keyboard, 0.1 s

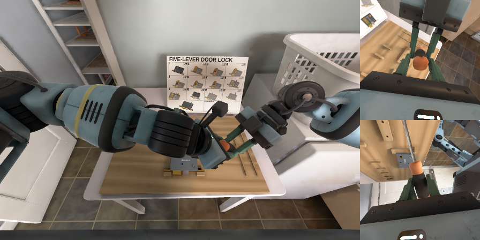R 150 345 197, -63 74 -23, 35 0 -94, 32. L 127 328 188, 69 68 26, 35 0 -94, 46. Base. Head 0 48. Camera 1275, 0 74 67, 100 0 0

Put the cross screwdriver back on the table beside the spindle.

R> x13 L> a5 r5 s2
